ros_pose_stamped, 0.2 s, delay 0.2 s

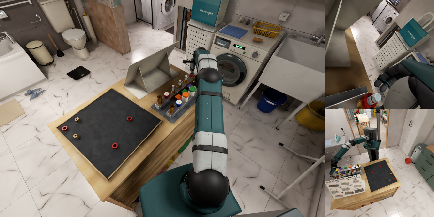R 775 -325 107, 0 0 -100, 90 -43 0, 44, tips 15 17 124, 24 76 125, 6 76 125. Base. Head -18 52. Camera 12 149 778, 59 -19 -79, -31 -95 0
pose: {position: {x: 0.7748, y: -0.3250, z: 0.1065}, orientation: {x: 0.846, y: 0.533, z: 0.001, w: 0.001}}
gripper: {position: 0.0436}
thumb: {thumb_x: 0.0149, thumb_y: 0.0174, thumb_z: 0.1242}
index: {index_x: 0.0237, index_y: 0.0757, index_z: 0.1255}
middle: {middle_x: 0.0060, middle_y: 0.0763, middle_z: 0.1253}
base: {forward: 0.0000, left: 0.0000, turn_left: 0.000}
head: {pan: -0.317, tilt: 0.904}

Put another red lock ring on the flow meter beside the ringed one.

pose: {position: {x: 0.7568, y: -0.2495, z: 0.1476}, orientation: {x: 0.824, y: 0.566, z: -0.001, w: 0.000}}
gripper: {position: 0.0435}
thumb: {thumb_x: 0.0149, thumb_y: 0.0175, thumb_z: 0.1242}
index: {index_x: 0.0242, index_y: 0.0763, index_z: 0.1252}
middle: {middle_x: 0.0060, middle_y: 0.0766, middle_z: 0.1252}
base: {forward: 0.0001, left: 0.0000, turn_left: 0.000}
